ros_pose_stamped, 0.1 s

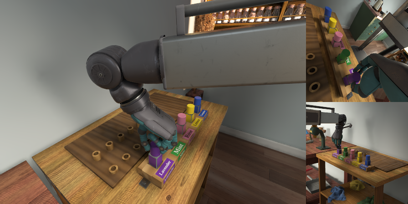R 641 191 93, 13 7 -99, -86 -50 -15, 25, tips 11 27 122, 24 67 123, 6 66 123, -8 29 65, -17 31 57. Camera 498 428 367, 47 -75 -46, -85 -52 -2
pose: {position: {x: 0.6409, y: 0.1906, z: 0.0933}, orientation: {x: -0.864, y: 0.497, z: -0.036, w: 0.063}}
gripper: {position: 0.0252}
thumb: {thumb_x: 0.0110, thumb_y: 0.0266, thumb_z: 0.1220}
index: {index_x: 0.0240, index_y: 0.0673, index_z: 0.1229}
middle: {middle_x: 0.0058, middle_y: 0.0663, middle_z: 0.1231}
ring: {ring_x: -0.0080, ring_y: 0.0286, ring_z: 0.0646}
little: {little_x: -0.0171, little_y: 0.0310, little_z: 0.0567}

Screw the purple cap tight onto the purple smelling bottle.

pose: {position: {x: 0.6413, y: 0.1906, z: 0.0931}, orientation: {x: -0.877, y: 0.475, z: -0.035, w: 0.064}}
gripper: {position: 0.0262}
thumb: {thumb_x: 0.0121, thumb_y: 0.0267, thumb_z: 0.1220}
index: {index_x: 0.0239, index_y: 0.0693, index_z: 0.1229}
middle: {middle_x: 0.0058, middle_y: 0.0673, middle_z: 0.1231}
ring: {ring_x: -0.0077, ring_y: 0.0295, ring_z: 0.0646}
little: {little_x: -0.0166, little_y: 0.0311, little_z: 0.0573}
